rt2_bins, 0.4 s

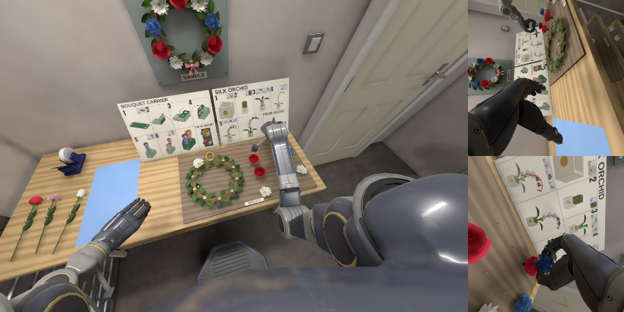R 571 -346 105, 10 -52 -85, 98 18 0, 38, tips 15 21 124, 24 74 126, 6 73 125, -10 41 59, -22 41 54. L 324 290 135, 64 24 -73, -44 89 -9, 96, tips 15 12 123, 21 -106 124, 4 -106 125, -13 -107 122, -28 -104 102. Base. Head -15 55. Camera 102 -19 709, 55 -15 -82, -26 -97 0

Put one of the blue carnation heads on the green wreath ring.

0 102 199 128 128 127 112 193 128 128 128 128 128 128 128 128 128 128 128 128 128 128 128 128 128 128 128 128 128 0 128 128 128 128 128 128 128 128 128 128 128 128 128 128 128 128 128 128 128 128
